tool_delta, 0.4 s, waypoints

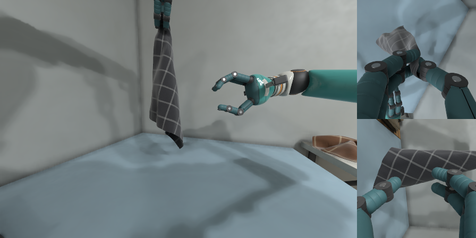R 122 -15 349, -98 19 -10, -20 -97 12, 41, tips 0 -30 145, 12 28 146, -12 28 146. L -44 -212 348, -17 92 36, -9 -37 92, 0, tips 0 2 145, 12 -4 147, -12 -6 147. Base. Head -5 8. Camera 197, 0 14 99, 100 0 0

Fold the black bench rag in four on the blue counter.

R503488498496500534499t500500500i500500500m500500500 L500500499500500500500t500472481i500523487m500523486
